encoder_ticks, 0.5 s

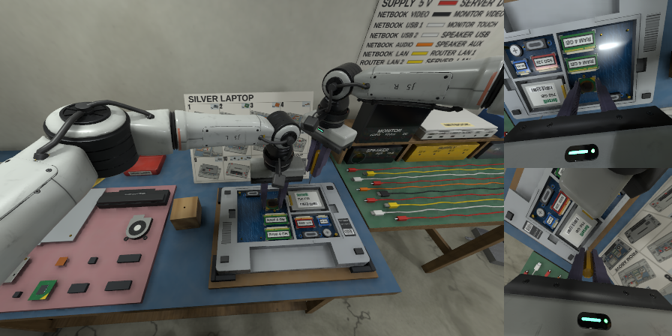R joints 107 29 -116 79 -72 77 101, 542 -187 933, 0 -1 -100, 84 55 0, 17. L joints 90 -2 -102 70 -86 79 74, 472 -61 863, 0 0 -100, -5 100 0, 37. Torso joints 360. Base. Head 0 45. Camera 150 0 1332, 71 0 -71, 0 -100 0
3260,2381,732,2948,1223,2919,3201,17,3070,2027,886,2843,1069,2941,2895,37,360,0,0,2048,2047,2560

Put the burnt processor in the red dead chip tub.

3252,2383,729,2950,1220,2908,3201,0,3079,2029,892,2846,1076,2950,2895,0,360,0,0,2048,2047,2560
